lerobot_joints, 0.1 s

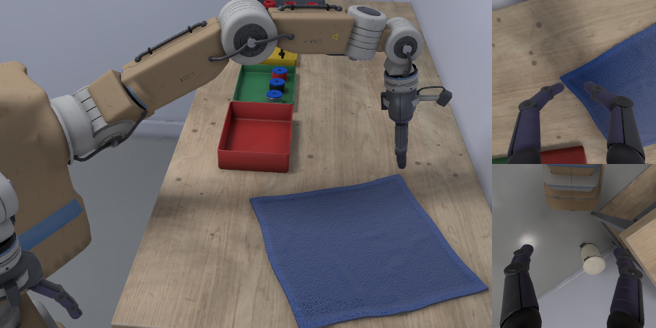R joints 128 -12 -87 91 -84 34 105, 283 21 968, 0 0 -100, 0 100 0, 126, tips 0 -74 146, 0 74 147. L joints -33 133 -43 46 7 68 -108, 337 759 978, 14 10 -99, 58 -82 0, 31, tips 0 24 146, 0 -24 147. Torso joints 392. Camera 851 -51 1603, -63 51 -58, 63 78 0
{"right_j1.pos": 128.2, "right_j2.pos": -12.1, "right_j3.pos": -87.4, "right_j4.pos": 90.7, "right_j5.pos": -83.8, "right_j6.pos": 33.8, "right_j7.pos": 105.5, "right_grip.pos": 100, "right_thumb_x.pos": 0.0, "right_thumb_y.pos": -74.4, "right_thumb_z.pos": 146.1, "right_index_x.pos": 0.0, "right_index_y.pos": 73.6, "right_index_z.pos": 146.7, "left_j1.pos": -32.7, "left_j2.pos": 133.4, "left_j3.pos": -43.1, "left_j4.pos": 46.2, "left_j5.pos": 6.8, "left_j6.pos": 68.3, "left_j7.pos": -108.3, "left_grip.pos": 25, "left_thumb_x.pos": 0.0, "left_thumb_y.pos": 24.2, "left_thumb_z.pos": 146.1, "left_index_x.pos": 0.0, "left_index_y.pos": -23.8, "left_index_z.pos": 146.6, "t1.pos": 391.7}

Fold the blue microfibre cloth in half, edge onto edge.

{"right_j1.pos": 128.2, "right_j2.pos": -12.3, "right_j3.pos": -87.4, "right_j4.pos": 90.5, "right_j5.pos": -83.8, "right_j6.pos": 33.9, "right_j7.pos": 105.4, "right_grip.pos": 100, "right_thumb_x.pos": 0.0, "right_thumb_y.pos": -74.4, "right_thumb_z.pos": 146.1, "right_index_x.pos": 0.0, "right_index_y.pos": 73.6, "right_index_z.pos": 146.8, "left_j1.pos": -34.8, "left_j2.pos": 132.2, "left_j3.pos": -42.3, "left_j4.pos": 49.4, "left_j5.pos": 7.1, "left_j6.pos": 63.1, "left_j7.pos": -107.5, "left_grip.pos": 25, "left_thumb_x.pos": 0.0, "left_thumb_y.pos": 24.2, "left_thumb_z.pos": 146.1, "left_index_x.pos": 0.0, "left_index_y.pos": -23.7, "left_index_z.pos": 146.3, "t1.pos": 391.6}
